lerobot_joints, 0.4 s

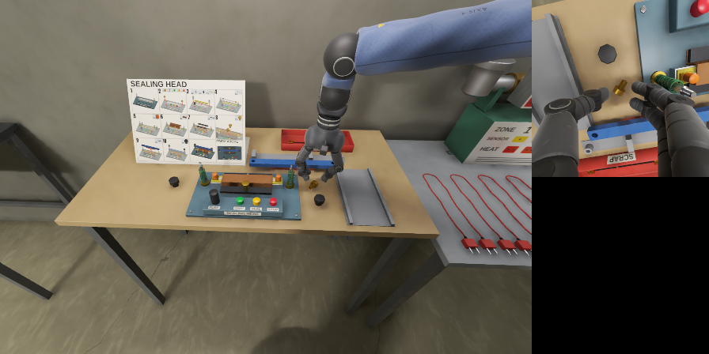R joints 116 42 -117 117 -72 16 94, 671 -209 64, -5 4 -100, 36 93 2, 34, tips 0 -29 176, 15 28 178, -15 27 178. Torso joints 602. Base. Head -4 43. Camera 138 -10 572, 72 -5 -69, -7 -100 0
{"j1.pos": 115.8, "j2.pos": 41.6, "j3.pos": -117.1, "j4.pos": 116.8, "j5.pos": -71.7, "j6.pos": 15.9, "j7.pos": 93.6, "grip.pos": 22, "thumb_x.pos": 0.0, "thumb_y.pos": -29.1, "thumb_z.pos": 176.4, "index_x.pos": 15.2, "index_y.pos": 27.6, "index_z.pos": 177.8, "middle_x.pos": -15.2, "middle_y.pos": 27.3, "middle_z.pos": 178.0, "t1.pos": 601.9, "forward.pos": 0.0, "left.pos": 0.0, "turn_left.pos": 0.0, "pan.pos": -4.0, "tilt.pos": 43.4}

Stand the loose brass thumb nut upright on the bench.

{"j1.pos": 107.2, "j2.pos": 47.0, "j3.pos": -115.6, "j4.pos": 101.0, "j5.pos": -67.0, "j6.pos": 44.7, "j7.pos": 82.6, "grip.pos": 22, "thumb_x.pos": 0.0, "thumb_y.pos": -29.0, "thumb_z.pos": 177.1, "index_x.pos": 15.2, "index_y.pos": 27.4, "index_z.pos": 177.8, "middle_x.pos": -15.2, "middle_y.pos": 28.0, "middle_z.pos": 177.9, "t1.pos": 601.1, "forward.pos": 0.0, "left.pos": 0.2, "turn_left.pos": 0.0, "pan.pos": -4.0, "tilt.pos": 43.4}
